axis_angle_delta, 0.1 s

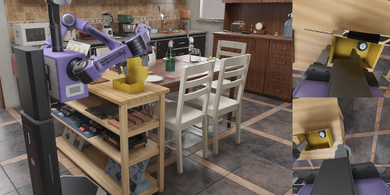R 534 -187 211, 14 7 -99, 1 -100 -7, 0. L 549 62 106, 28 0 -96, 0 -100 0, 65. Base. Camera -640 -1480 571, 64 70 -32, 74 -68 -1

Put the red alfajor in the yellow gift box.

right position: 0.0 0.0 0.0; rotation: -0.83 -0.54 -0.18 0.1; gripper: 0.0
left position: -0.6 8.1 -0.1; rotation: 0.29 0.35 0.89 1.1
base: 0.0 0.0 0.0
